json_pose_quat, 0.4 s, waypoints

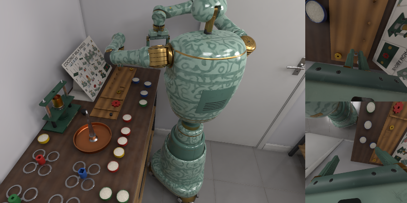R 313 160 314, 0 -1 -100, 0 100 -1, 110. L 545 370 85, 1 0 -100, 45 89 0, 14. Base. Camera -765 526 892, 71 -23 -67, -28 -96 4
{"right": {"position": [0.313, 0.160, 0.314], "rotation": [0.002, -0.001, -1.000, 0.003], "gripper": 0.110}, "left": {"position": [0.545, 0.370, 0.085], "rotation": [0.003, 0.234, 0.972, 0.001], "gripper": 0.014}, "base": [0.000, 0.000, 0.000]}

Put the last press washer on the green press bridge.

{"right": {"rotation": [0.002, -0.001, -1.000, 0.004]}, "left": {"position": [0.461, 0.474, 0.158], "rotation": [0.000, 0.234, 0.972, -0.001], "gripper": 0.000}}
